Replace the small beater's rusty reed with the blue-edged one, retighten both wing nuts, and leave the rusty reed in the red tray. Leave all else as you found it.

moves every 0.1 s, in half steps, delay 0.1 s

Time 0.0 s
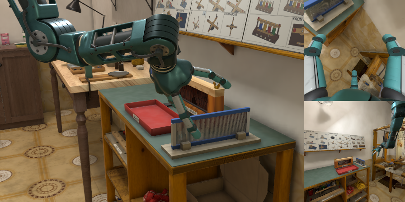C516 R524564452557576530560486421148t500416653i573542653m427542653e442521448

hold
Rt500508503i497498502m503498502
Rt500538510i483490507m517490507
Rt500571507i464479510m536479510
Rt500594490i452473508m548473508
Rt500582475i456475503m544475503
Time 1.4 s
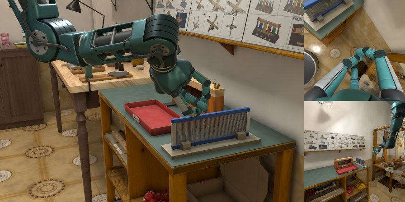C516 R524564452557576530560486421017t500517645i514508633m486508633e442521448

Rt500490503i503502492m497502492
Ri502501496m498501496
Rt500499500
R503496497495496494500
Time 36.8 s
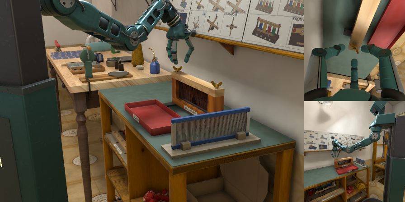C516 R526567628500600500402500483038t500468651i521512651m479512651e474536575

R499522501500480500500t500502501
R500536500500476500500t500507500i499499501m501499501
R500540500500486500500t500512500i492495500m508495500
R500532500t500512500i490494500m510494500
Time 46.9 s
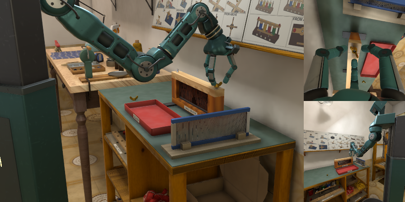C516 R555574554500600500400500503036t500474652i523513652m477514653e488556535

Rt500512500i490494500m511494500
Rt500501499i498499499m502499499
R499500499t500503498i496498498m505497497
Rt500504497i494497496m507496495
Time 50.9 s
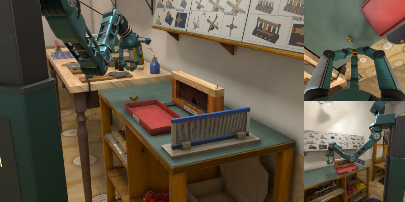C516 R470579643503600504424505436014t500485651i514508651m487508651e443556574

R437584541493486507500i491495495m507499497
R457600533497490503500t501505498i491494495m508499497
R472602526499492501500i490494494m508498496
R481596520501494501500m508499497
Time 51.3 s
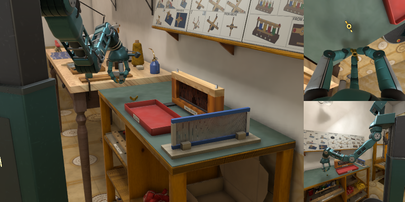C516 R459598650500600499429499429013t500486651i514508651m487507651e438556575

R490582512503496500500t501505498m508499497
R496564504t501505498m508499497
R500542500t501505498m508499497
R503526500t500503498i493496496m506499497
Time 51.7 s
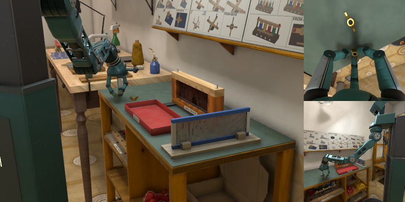C516 R457613652500600500431500428013t500486651i513508651m487508651e437557574

R503512500t500501499i497498499m502500499
Rt500499500i501500500m499500500
Rt500499500m499501500
Rt500498500i501501499m498501500
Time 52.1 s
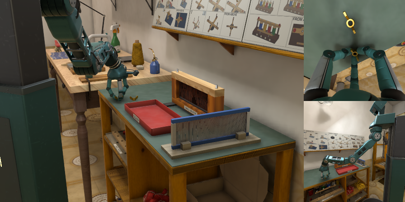C516 R458614652500600500431500428016t500485651i515509651m486508651e437557574

Rt500497500i501501499m497501500
Rt500492500i505503500m494503500
Rt500487501i511506501m490506501
hold
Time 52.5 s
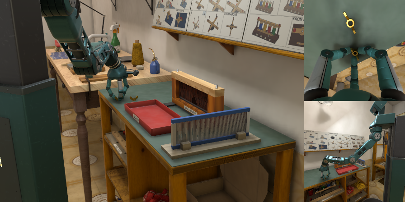C516 R458614652500600500431500428033t500475652i522513651m479512652e437557574

Rt500493501i506504501m493504501
hold
hold
Rt500499500
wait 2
R500478500
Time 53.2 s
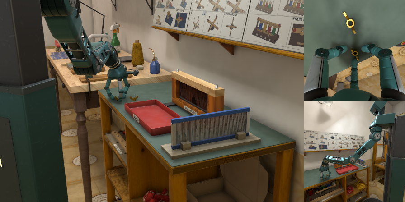C516 R458614652500600500431500428043t500470652i526515652m474515652e437557574

R501452499t500497500i503502500m497502500
R509428495500504500500t500491500i508505500m492505500
R516416488500506500500t500486500i512507500m488507500
R523400484500508500500t500487500i512507500m488507500
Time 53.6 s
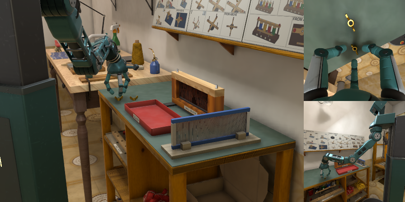C516 R459603651500600500429500429053t500464652i530517652m470517652e438557574

R529392482500512500500
R541394476503518500500
R558406472509524498500
R579428465517532495500
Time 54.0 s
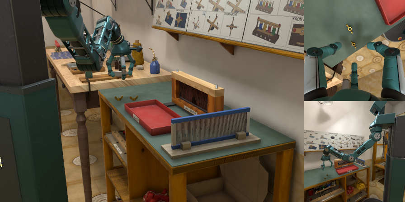C516 R466580647501600503422503437075t500454652i540523652m460523652e442554576

R594454460524540494500
R605478458529546493500
R610494457529548493500
R607502451524548494500
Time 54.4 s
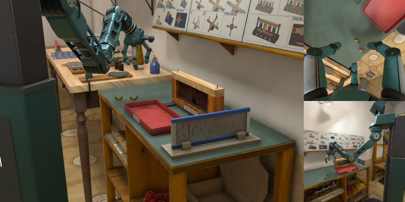C516 R487572639509597521407516466076t500454652i540523652m460523652e450559569

R603502447519548497500
R599500439510550502500
R596500434503550506500
R591500428497548511500
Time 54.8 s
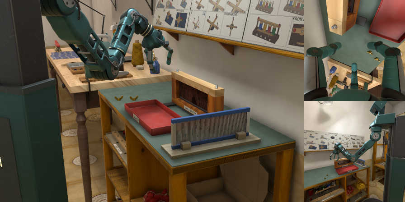C516 R510572626518595527402518503076t500454652i540523652m460523652e458559565

R587500420489546515500
R584498418485546519500
R580498416482546522500
R577500419483544523500
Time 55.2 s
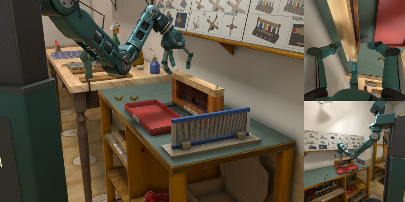C516 R528572609513598514407508536076t500454652i540523652m460523652e472552564

R571500424483540520500
R558498439487532515500
R540498458491522511500
R519500477496512504500
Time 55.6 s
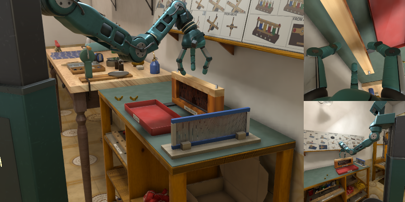C516 R542572594501600501420500560076t500454652i540523652m460523652e484541562

R505500493499504501500
R499500501
hold
hold
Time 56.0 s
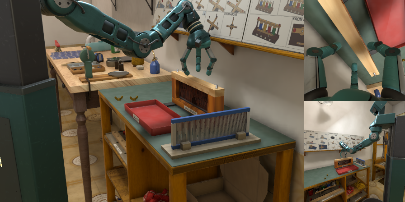C516 R543572592499600500422499562076t500454652i540523652m460523652e485540562

hold
R499514501
R500528503
R499536501
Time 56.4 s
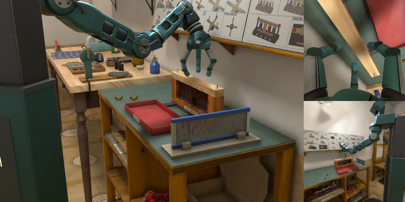C516 R543576592499600500422500562076t500454652i540523652m460523652e484541562

R500534500t500503500i498499500m502499500
R500530500t500508500i493496500m507496500
R500526500t500512500i490494500m510494500
R500516500t500511500i490494500m510494500
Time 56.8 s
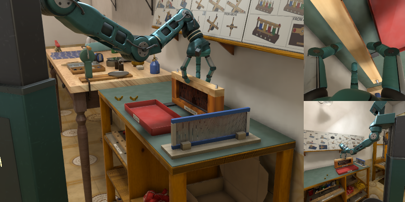C516 R543582592499600500422499562060t500463652i534520652m467519653e483544561

Rt500503499i496497499m505497499
Rt500504498i492495497m507496497
Rt500505497i489493496m509495496
Rt500509497i485491495m512493495
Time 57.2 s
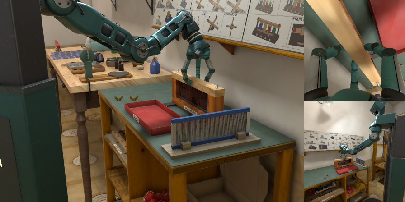C516 R543582592499600500422499562050t500468650i532518652m473515650e483544561

hold
Rt500509498i482490494m512493496
hold
Rm510494497
hold
R500490500
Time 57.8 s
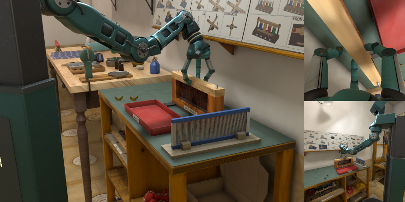C516 R543582592500600500422500562046t500472650i532519652m476514650e483544561

R500474500
R500462500
R500456500
R500454500
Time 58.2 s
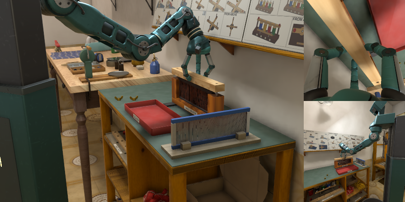C516 R543576592500600500422500562045t500472650i533519652m477514650e484542562

R500454500
R499464499
hold
hold
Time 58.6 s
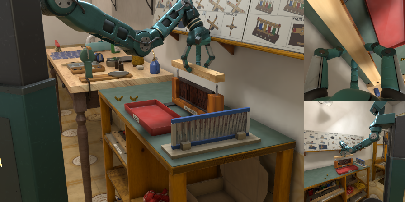C516 R543569592500600500422500562045t500472650i533519652m477514650e485539563

hold
hold
R491484514500480500500
R479472530500460500500
R461478555500448500500
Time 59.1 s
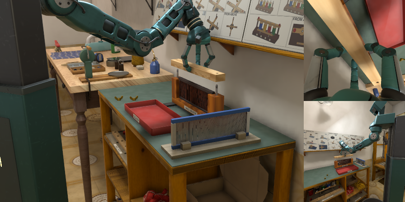C516 R542567594500600500416500554045t500472650i533519652m477514650e484539564

R447492573500444500500
R438498586500440500500
R436498588501438499500
R437498585501436499500
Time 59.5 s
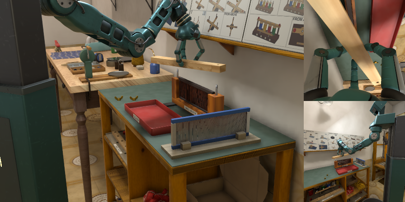C516 R531565610500600500401500514045t500472650i533519652m477514650e476541570

R436498578500438500500
R439498569501442501500
R445498561501446501500
R451502550501452501500
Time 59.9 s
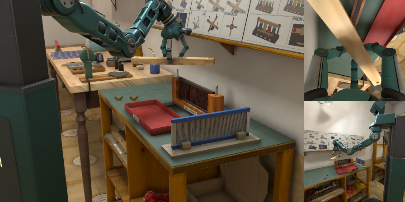C516 R517565626500600500405500469045t500472650i533519652m477514650e469542575

R453508546501454501500
R451528547501454499500
R451552550501452499500
R463580539501464501500
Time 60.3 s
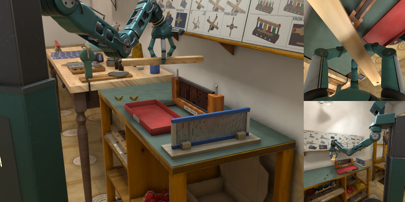C516 R507570637500600500422500438045t500472650i533519652m477514650e464544576

R476598524501478501500
R485608516500488500500
R488606514500492500500
R491596511500492500500
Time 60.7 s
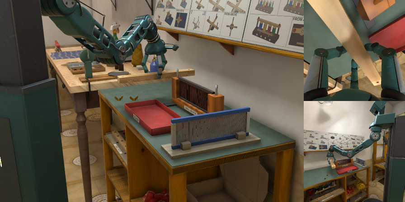C516 R502591643500600499433499426045t500472650i533519652m477514650e460550573

R491584508501494499500
R496568504503496500500
R499552501
R501536499
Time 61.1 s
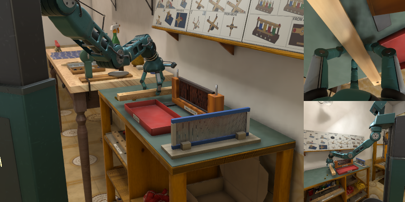C516 R500608645500600500436500423045t500472650i533519652m477514650e459552572

R500524500i482490494
R500512500t500499500i488493497m503498499
Rt500489502i499499500m492505502
Rt500483502i506504500m484509502
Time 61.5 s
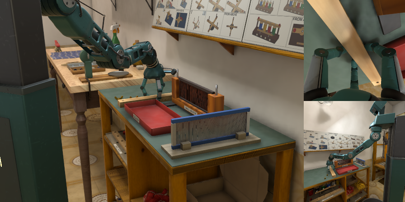C516 R500613645500600500436500423046t500471650i533519652m476514650e459552572

Rt500483502i508504500m483510502
Ri508505500
Rt500496500i504502500m495503500
hold
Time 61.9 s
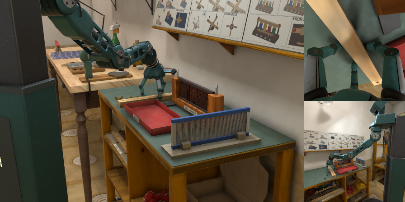C516 R500613645500600500436500423076t500454652i540523652m460523653e459552572

hold
hold
R500496500
R500486500e500488500
R500472500e500470500
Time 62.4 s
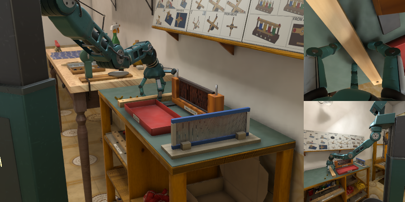C516 R500611645500600500436500423077t500453652i541523652m459523652e459551572

R500458500e500458500
R500448500e500456500
R500448500e500458500
R500452500e500460500
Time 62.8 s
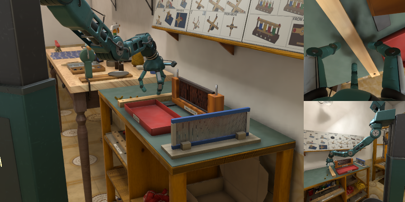C516 R500600645500600500436500423077t500453652i541523652m459523652e459542572

R500460500e500460500
R500460500e500460500
R500460500e500460500
R501460499e500460500
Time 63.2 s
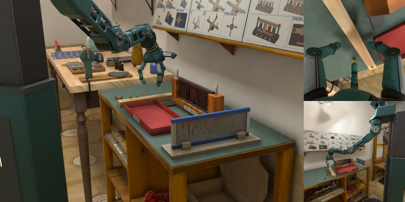C516 R500592645500600500436500423077t500453652i541523652m459523652e459533572

R500460497e500460500
R499460499e500458500
R500466500e499456501
R500480500e500464503
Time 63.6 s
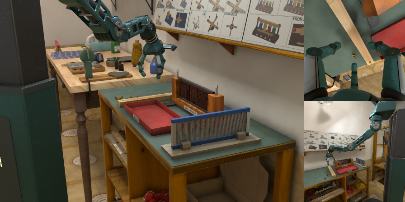C516 R500584645500600500436500423077t500453652i541523652m459523652e459524572

hold
hold
hold
hold
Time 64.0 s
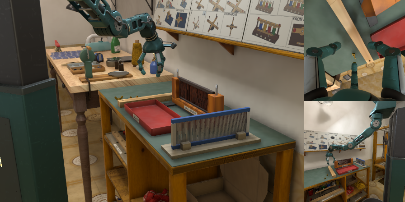C516 R500583645500600500436500423077t500453652i541523652m459523652e459522572

hold
R506474492501508499500t500504500i496498500m504498500
R515452484503518497500t500510500i491495500m509495500
R534442466510534496500t500512500i490494500m510494500
R550444451519548494500t500512500i490494500m510494500
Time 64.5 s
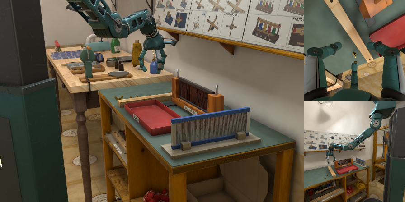C516 R502577642501600502429503429066t500459652i536521653m464521652e459525569

R564462442524556491500
R569484439529560490500t500503500i495497499m505497499
R570496434527562491500t500501500i499499500m501499500
R570500428522564494500i499499500m501500500
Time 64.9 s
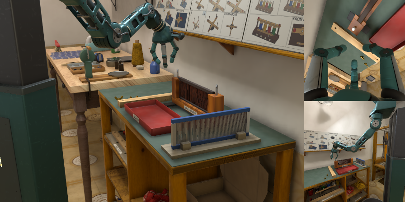C516 R516570630512597519408518466047t500468652i527516652m472516652e459534558

R567502420510566502500t500506498i493496498m507496498
R563502415498566510500t500502500i499499500m501499500
R559498411489562521500i498499500m502499500
R552500409485560528500t500505499i493496498m507496498
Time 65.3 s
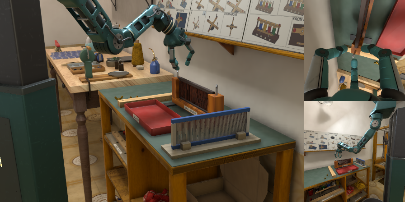C516 R532570610516598515403513520041t500471652i525514652m475514652e465533556

R548508410483560529500t500500501i499500500m501500500
R543516420483556526500t500505499i494496498m506496498
R530528443488546516500t500498501i504502502m496502502
R517536468494532508500
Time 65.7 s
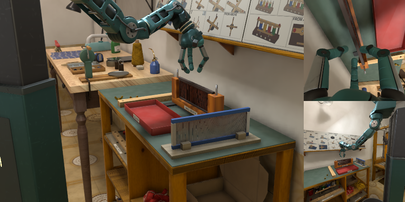C516 R541574593501600501418500557032t500474652i520512651m479512651e477523558

R508526488497516503500
hold
hold
hold
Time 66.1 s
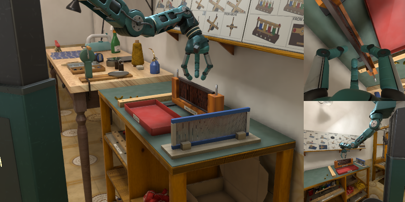C516 R542577591500600500422500562039t500472652i524514653m476514653e479521558

R499516501
R499534501t500502500i497498500m503499500
R497540500t500508500i492496500m507496500
R499534501t500511500i489494500m511494500
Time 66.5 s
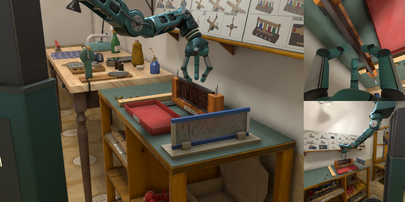C516 R541582591500600500422500562037t500473652i523513653m476514653e479521558

R500520500t500502500i497498499m503498499
R500506500t500506498i492495496m508495496
Rt500503500i497498500m503498500
Rt500504499i496498499m504498499
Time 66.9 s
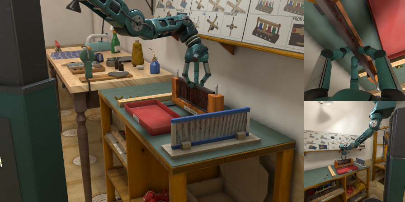C516 R541585591500600500422500562020t500481652i515509651m485509651e479521558

Rt500505498i492496497m507496497
Rt500508496i487493493m512493494
Rt500508496m512493494
hold
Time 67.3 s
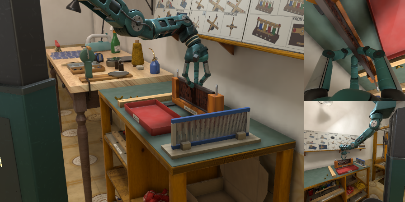C516 R541585591500600500422500562013t500486650i515509652m489507650e479521558

Rm509495495
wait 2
R500482500
R500464500
R500446500
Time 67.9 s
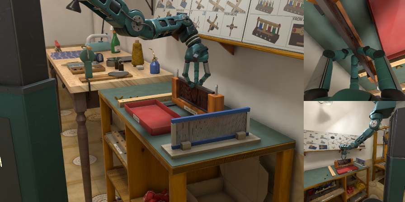C516 R541583591500600500422500562013t500486650i515509652m489507650e479521558

R500436500
R500422500
R500412500
R500408500
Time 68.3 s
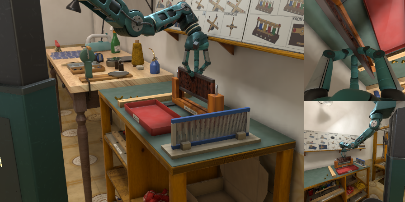C516 R541569591500600500422500562012t500487650i515509652m489506650e479520558

R500412500
R500426500
R500444500
R500468500
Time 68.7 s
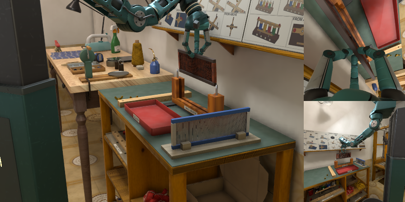C516 R541551591500600500422500562012t500487650i515509652m490506650e482516561

hold
hold
R480508496503500494500
R459516491506500489500
